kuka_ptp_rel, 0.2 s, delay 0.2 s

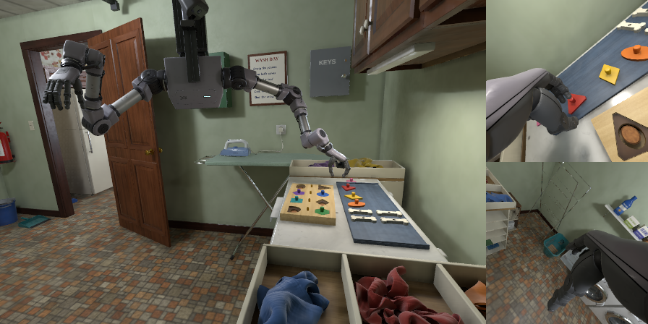R joints 36 42 127 48 -115 26, 487 -386 488, 0 0 -100, 100 0 0, 96, tips 15 -12 123, 26 105 124, 5 106 125, -16 106 122, -40 102 103. L joints -52 68 87 8 -37 116, 232 706 89, 0 0 -100, -39 -92 0, 38, tips 15 -20 124, 23 -74 125, 5 -73 125, -11 -40 66, -27 -37 59. Torso joints 792. Base. Camera 1418 128 460, -97 7 -22, 8 100 -5

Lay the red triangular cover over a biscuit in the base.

L: PTP_REL {A1 7.10, A2 -4.54, A3 -3.36, A4 3.62, A5 -1.69, A6 -8.96}
L: GRIP(38.5)
